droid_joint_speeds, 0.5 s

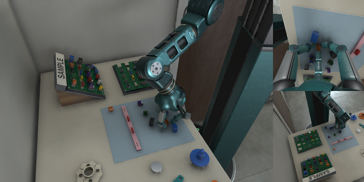R joints -46 -1 73 29 -100 46, 196 195 787, 0 0 -100, 100 -3 0, 23, tips 0 -19 152, 17 10 153, -17 10 153. Torso joints 839. Base. Camera 274 686 1370, 5 -74 -67, -100 -6 0

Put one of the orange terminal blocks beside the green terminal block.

[0.00, 0.01, -0.04, 0.00, 0.02, -0.01, 0.91, 0.000, 0.008, 0.000, -0.011, -0.007, 0.000, 0.009, -0.007, 0.000, 0.000, 0.000, 0.000, 0.000]
